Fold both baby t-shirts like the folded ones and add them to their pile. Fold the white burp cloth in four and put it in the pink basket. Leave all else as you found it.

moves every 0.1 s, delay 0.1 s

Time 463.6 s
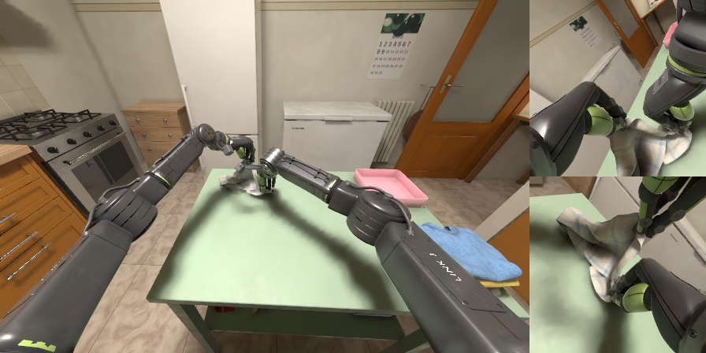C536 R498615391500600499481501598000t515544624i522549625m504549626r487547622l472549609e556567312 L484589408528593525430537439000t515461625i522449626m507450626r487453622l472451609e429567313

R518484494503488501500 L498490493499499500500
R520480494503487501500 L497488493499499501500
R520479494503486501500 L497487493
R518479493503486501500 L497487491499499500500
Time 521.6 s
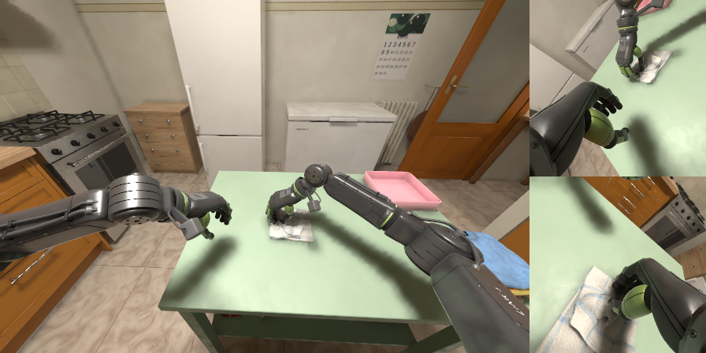C535 R512622356502600500401502512023t515529624i521567625m504565625r487568622l472569610e587581302 L468593327505600507445509417036t515479624i521428625m504427625r487427621l472425609e380562282

Rt501500500
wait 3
R500498499
R500493499e501494502
R501487499
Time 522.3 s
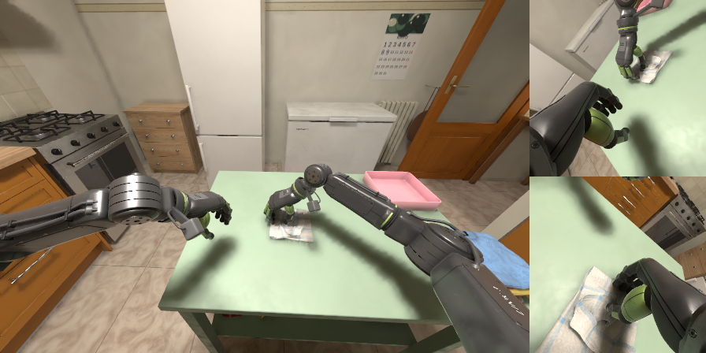C535 R512622356502600500401502512031t515524624i521569625m504569625r487570622l472571609e587581302 L468593327505600507445509417036t515479624i521428625m504427625r487427621l472425609e380562282

R502479500
R503474499
R509473499
R516477500
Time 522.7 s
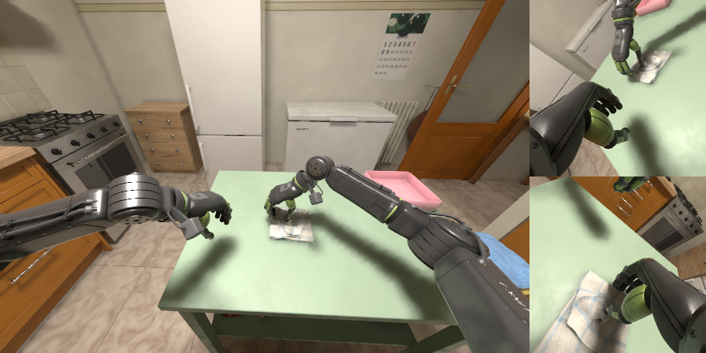C535 R512614356502600500401502512031t515524624i521569625m504569625r487570622l472571609e588576303 L468593327505600507445509417036t515479624i521428625m504427625r487427621l472425609e380562282

R521481501
R523485501
R520489500
R515493500
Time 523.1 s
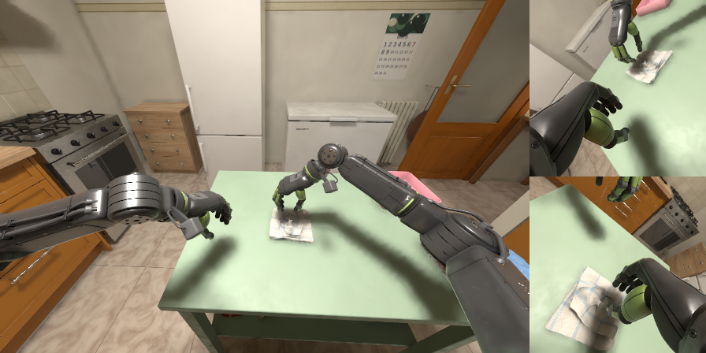C535 R520606356502600500401502512031t515524624i521569625m504569625r487570622l472571609e592573301 L468593327505600507445509417036t515479624i521428625m504427625r487427621l472425609e380562283

R508496500
R503498499
hold
hold
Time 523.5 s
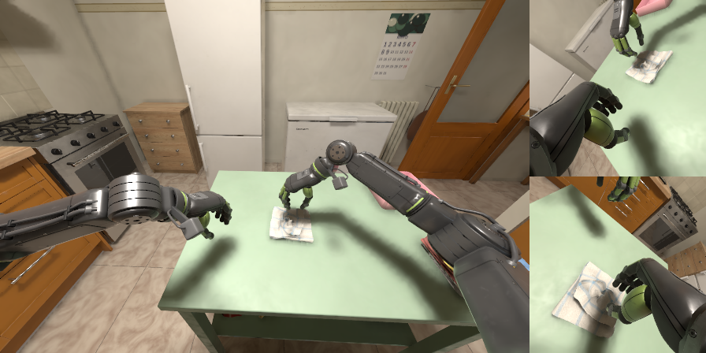C535 R524604357501600500401502512031t515524624i521569625m504569625r487570622l472571609e594572300 L468593327505600507445509417036t515479624i521428625m504427625r487427621l472425609e380562283

R505500501500500499500
R510502503
R515505505500500498500
R517507506500500497500
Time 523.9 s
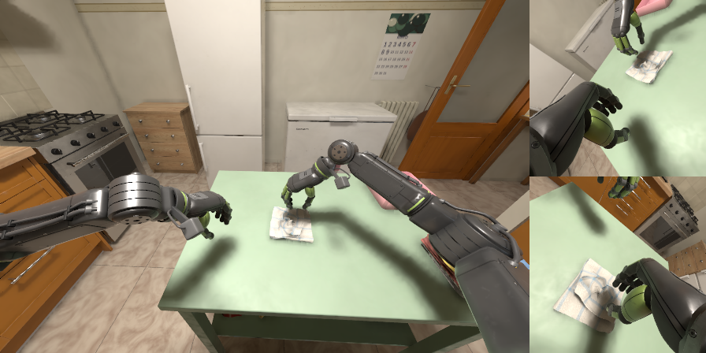C535 R527605358503600499401503512031t515524624i521569625m504569625r487570622l472571609e594572300 L468593327505600507445509417036t515479624i521428625m504427625r487427621l472425609e380562283

R518509507500500496500
R517512506499500496500
R514515504499500495500e500498500
R511518503500499495500
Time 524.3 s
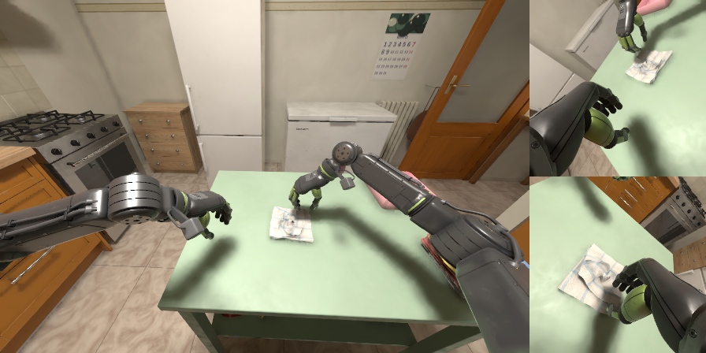C535 R534610361508600498401508512031t515524624i521569625m504569625r487570622l472571609e595572300 L468593327505600507445509417036t515479624i521428625m504427625r487427621l472425609e380562283

R507519502
R504521500500500499500
R502517499
R501512499
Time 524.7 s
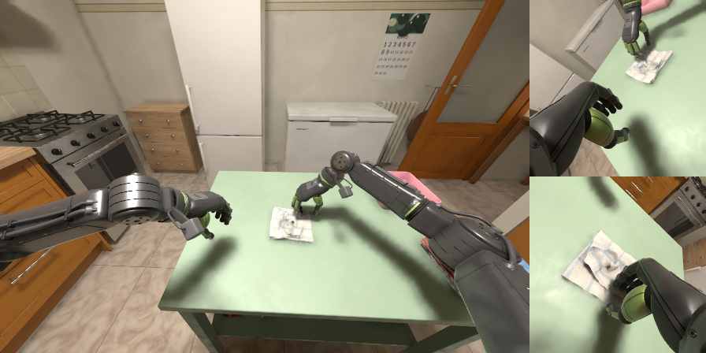C535 R537619362512599498401512511031t515524624i521569625m504569625r487570622l472571609e595574299 L468593327505600507445509417036t515479624i521428625m504427625r487427621l472425609e380562282

R502506498
R505502498
R509499498
R512498498
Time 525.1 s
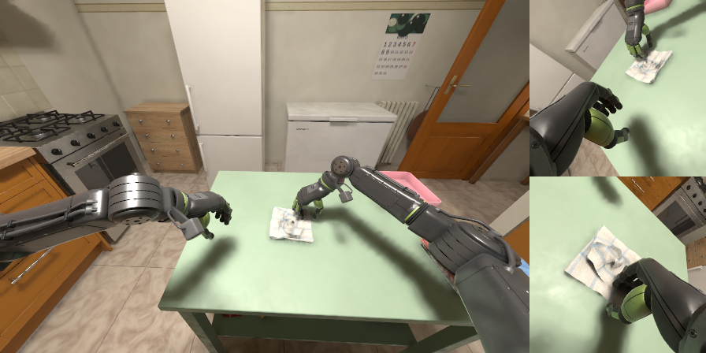C535 R538621361512599499401512511031t515524624i521569625m504569625r487570622l472571609e595576299 L468593327505600507445509417036t515479624i521428625m504427625r487427621l472425609e380562282

R513498498
R512499498
R512499498
R512498498
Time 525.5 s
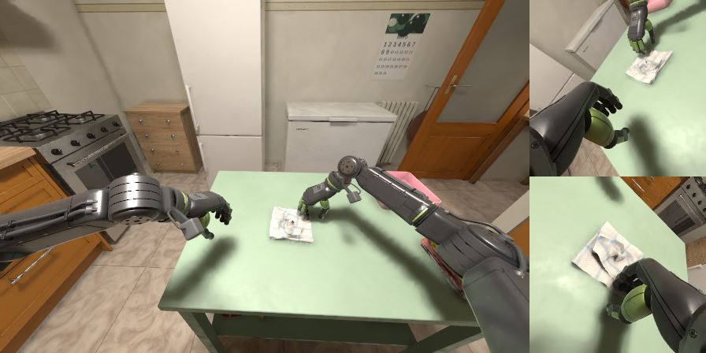C535 R544621361512599499401512511031t515524624i521569625m504569625r487570622l472571609e598576297 L468593327505600507445509417036t515479624i521428625m504427625r487427621l472425609e380562282

R511496498
R511494497
R509491498
R506489498
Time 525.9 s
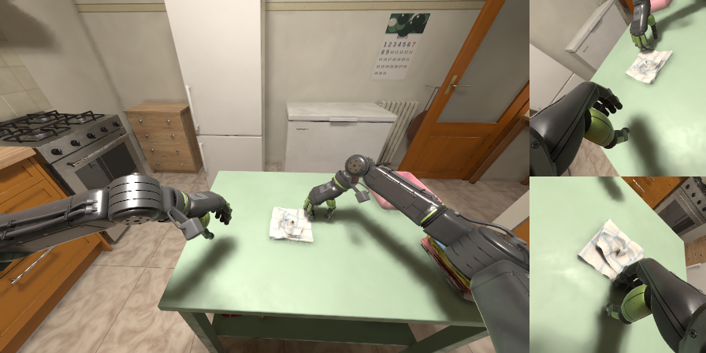C535 R549620360512599499401512511031t515524624i521569625m504569625r487570622l472571609e600575295 L468593327505600507445509417036t515479624i521428625m504427625r487427621l472425609e380562282

R504488498
R503487498
R501487498
R500487498
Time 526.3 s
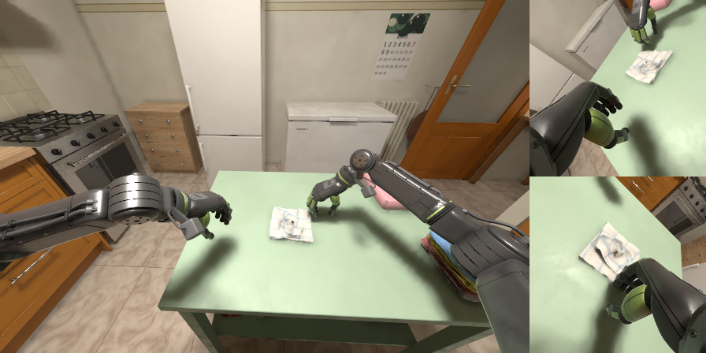C535 R550615360512599499401512511031t515524624i521569625m504569625r487570622l472571609e602573295 L468593327505600507445509417036t515479624i521428625m504427625r487427621l472425609e380562282

R498487498
R497487498
R495488498
R494489498
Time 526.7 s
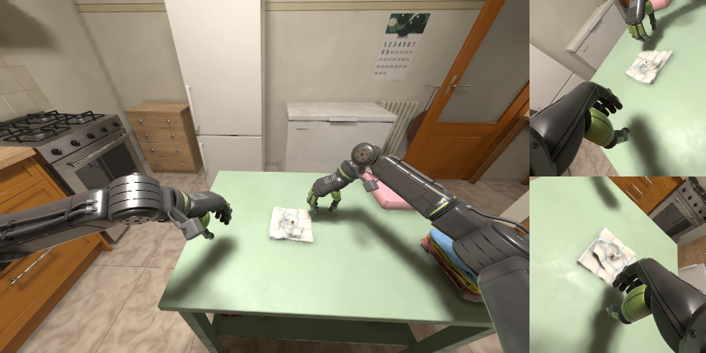C535 R549610359512599499401512511031t515524624i521569625m504569625r487570622l472571609e602571295 L468593327505600507445509417036t515479624i521428625m504427625r487427621l472425609e380562282

R493490497
R492490497e498494503
R493492498e498494503
R495494498
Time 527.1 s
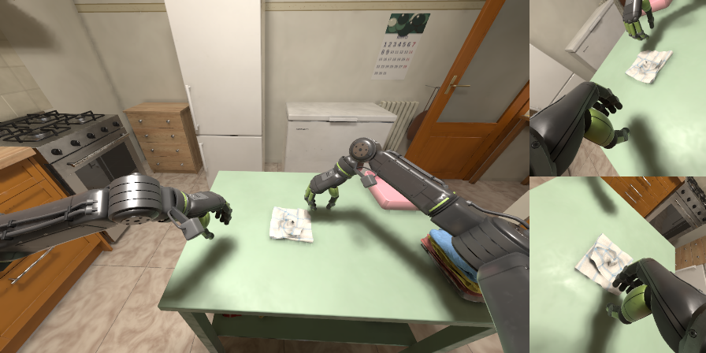C535 R546606359512599499401512511031t515524624i521569625m504569625r487570622l472571609e601570296 L468593327505600507445509417036t515479624i521428625m504427625r487427621l472425609e380562282

hold
R499498499
hold
hold
R497501501
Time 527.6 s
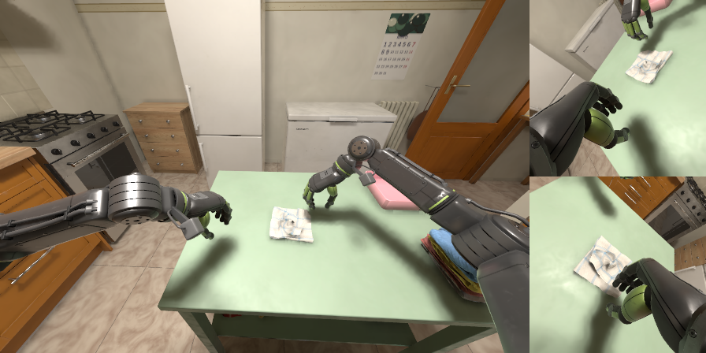C535 R545605358512599498401512511031t515524624i521569625m504569625r487570622l472571609e601568297 L468593327505600507445509417036t515479624i521428625m504427625r487427621l472425609e380562283

R493504503
R489509504
R487513505
R488516504
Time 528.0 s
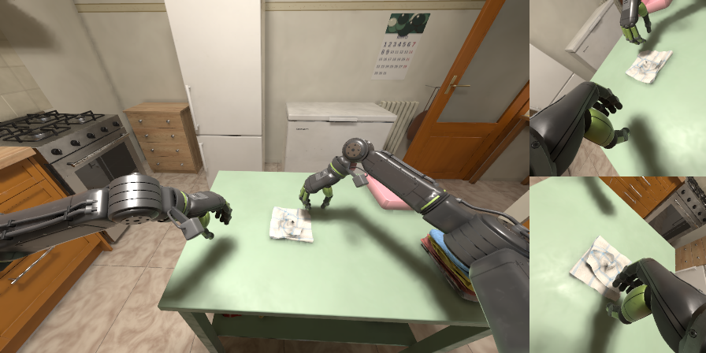C535 R542608360512599498401512511031t515524624i521569625m504569625r487570622l472571609e599569298 L468593327505600507445509417036t515479624i521428625m504427625r487427621l472425609e380562283

R490518503
R494520501
R497520500
R499516499
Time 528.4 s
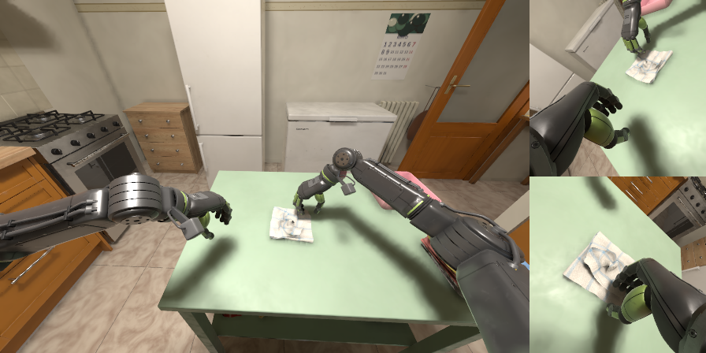C535 R538616361512599498401512511031t515524624i521569625m504569625r487570622l472571609e595573299 L468593327505600507445509417036t515479624i521428625m504427625r487427621l472425609e380562282

R500511499
R500506499
hold
hold
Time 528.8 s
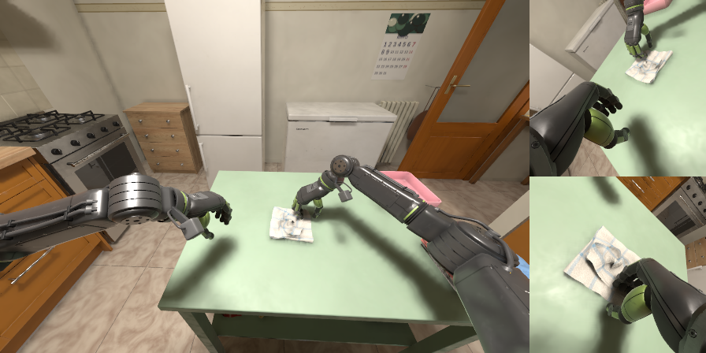C535 R538621362512599498401512511031t515524624i521569625m504569625r487570622l472571609e595576299 L468593327505600507445509417036t515479624i521428625m504427625r487427621l472425609e380562282

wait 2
R501500499
R501502499
R501503499
R501502499
R501503499
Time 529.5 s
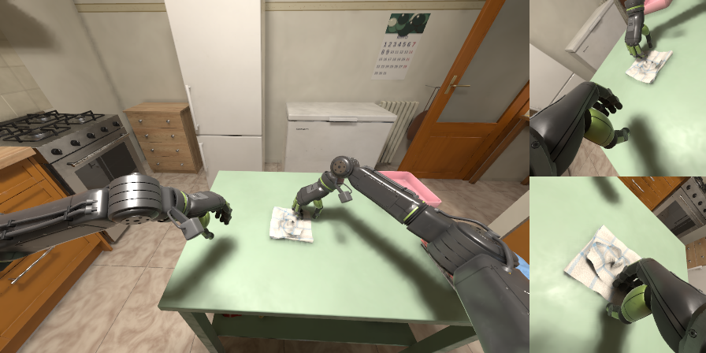C535 R538622362512599499401512511031t515524624i521569625m504569625r487570622l472571609e595576299 L468593327505600507445509417036t515479624i521428625m504427625r487427621l472425609e380562283

hold
Ri500500501
Rm500501501
Ri500501501
hold
R502503499
R504503498i499502501
R505503498
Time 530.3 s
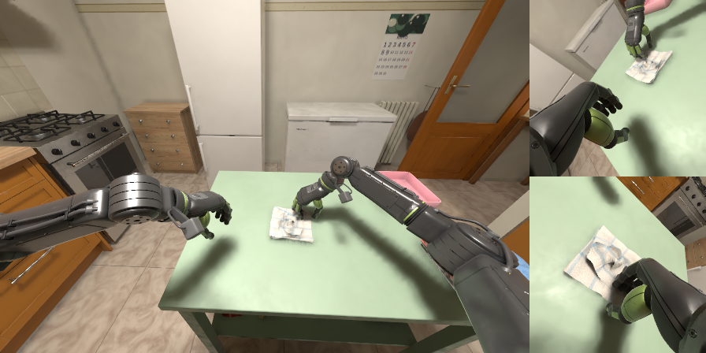C535 R538622362511599499401511511030t515524624i521568625m504569625r487570622l472571609e595576299 L468593328505600507445509417036t515479624i521428625m504427625r487427621l472425609e380562283

R507503498
R509503498
R510503498i500500499
R509503498
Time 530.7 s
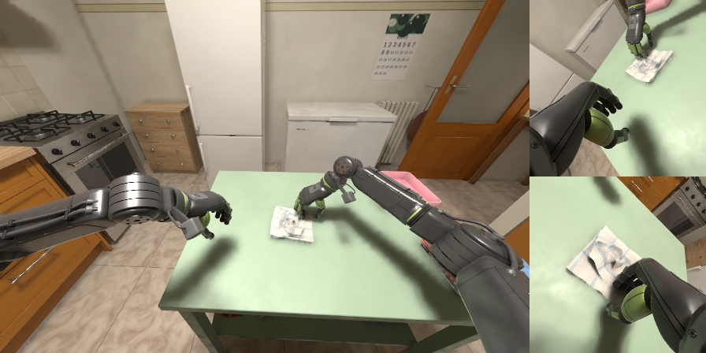C535 R540621362511599499401511511031t515524624i520570626m504570626r487570622l472571609e596576298 L468593328505600507445509417036t515479624i521428625m504427625r487427621l472425609e380562283

R509502498i501499499
R509502498
R508502498
R507501498i500499500m501501500
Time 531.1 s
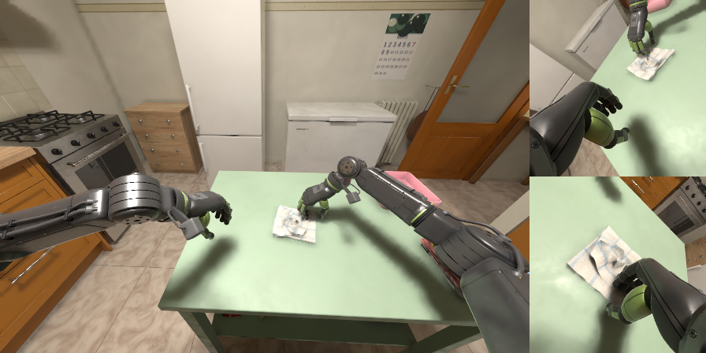C535 R543622361511599499401511511031t515524624i521570625m504569625r487570622l472571609e598576297 L468593327505600507445509417036t515479624i521428625m504427625r487427621l472425609e380562283

R506502498
R505502498
hold
hold
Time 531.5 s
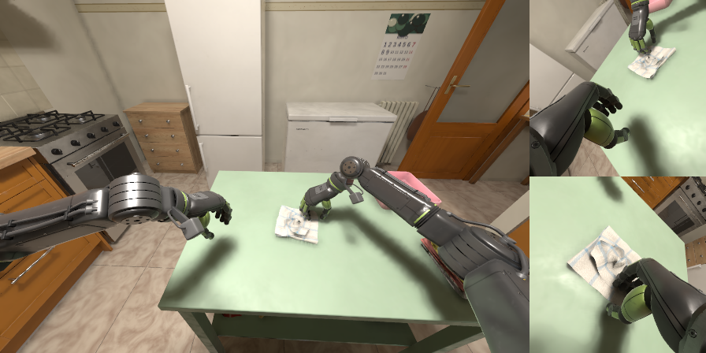C535 R545622361511599499401511511031t515524624i521570625m505570625r487570622l472571609e599576296 L468593327505600507445509417036t515479624i521428625m504427625r487427621l472425609e380562283

Ri500499500
Rm499500500
Rm499500501 L502499501500502501500
L504499505500505501500
Ri500499501 L508500511499509501500
L512501516499514502500
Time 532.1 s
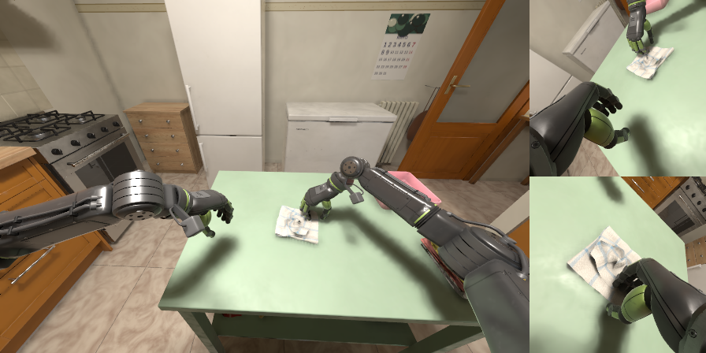C535 R545622361511599499401511511031t515524624i521569625m504569625r487570622l472571609e599576296 L469593329505600507441508420036t515479624i521428625m504427625r487427621l472425609e381562284

L515502518499516503500
Ri500499500 L516503518499517503500
L517504518498517503500e519499520
L519505518498517503500e521499521
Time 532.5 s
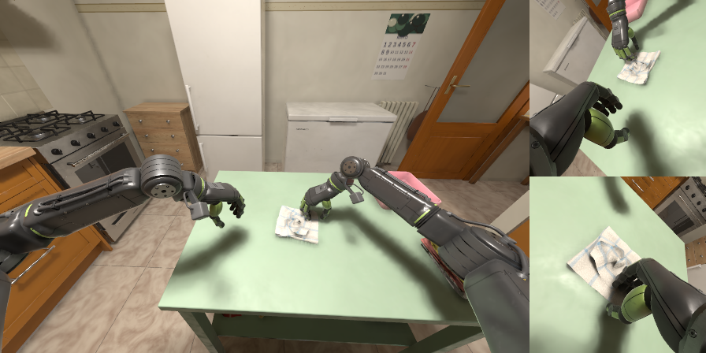C535 R545622361511599499401511511030t515524624i521569626m504569626r487570622l472571609e599576296 L475595337502600503423503436036t515479624i521428625m504427625r487427621l472425609e386563290

L520506518499517503500
Ri500500499 L520508517499516503500
Rm500501500 L520508517499516503500
R501502499500500499500 L521509517499517503500
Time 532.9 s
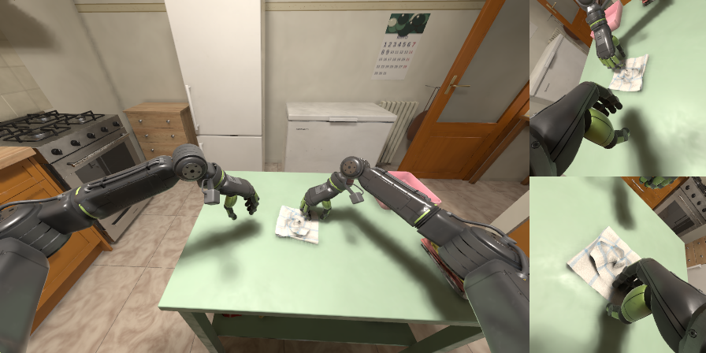C535 R545622361511599499401511511030t515524624i521569625m504569626r487570622l472571609e599576296 L483598345498600501410498456036t515479624i521428625m504427625r487427621l472425609e396563299

L522510517499517503500
L522510517499517503500
L523510517499517503500
L524511516499516503500
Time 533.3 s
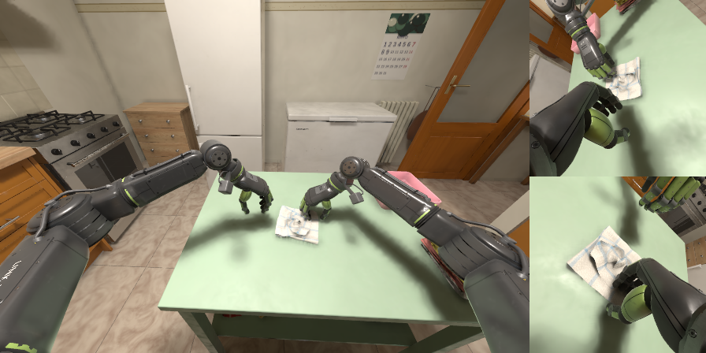C535 R544622361512599499401512511030t515524624i521569625m504569625r487570622l472571609e598576296 L492602352493600499402493481036t515479624i521428625m504427625r487427621l472425609e410565307

Ri500501500 L526513516499515502500
L528515517500513502500
Ri500501501 L527519516501511502500
Ri500500501 L524524513501510502500
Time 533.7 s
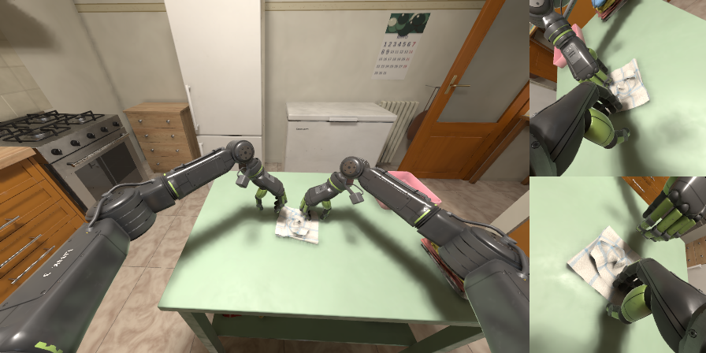C535 R544622361512599499401512511031t515524624i521569625m504569625r487570622l472571609e598576296 L504609360490599500401490502036t515479624i521428625m504427625r487427621l472425609e428567313

L516526508501508502500
L507522503501504501500
L501515500
L499506499
